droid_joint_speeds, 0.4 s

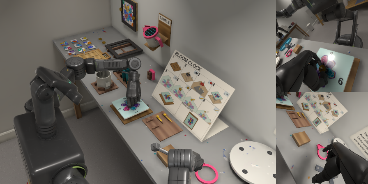R joints 112 76 -89 124 86 -67 26, 436 -266 133, 0 0 -100, 91 42 0, 61, tips 15 -5 125, 15 99 125, 6 43 74, -10 41 65, -21 39 59. L joints 97 46 -93 71 128 -94 -99, 499 259 38, -1 0 -100, 56 83 -1, 9, tips 17 -30 107, 18 -63 108, 7 -45 63, -10 -43 56, -22 -42 51. Torso joints 217. Base. Camera -8 -670 979, 40 67 -63, 86 -51 0

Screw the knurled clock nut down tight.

[0.00, 0.00, 0.00, 0.00, 0.00, 0.00, 0.00, 0.36, 0.000, 0.000, 0.000, 0.000, 0.000, 0.000, 0.000, 0.000, 0.000, 0.000, 0.000, 0.000, 0.000, 0.000, 0.000, -0.01, 0.27, 0.02, 0.33, -0.03, 0.52, 0.70, 0.85, -0.002, 0.016, 0.003, -0.001, -0.017, 0.004, 0.000, 0.000, 0.000, 0.000, 0.000, 0.000, 0.000, 0.000, 0.000, 0.001, 0.000, 0.000, 0.000]
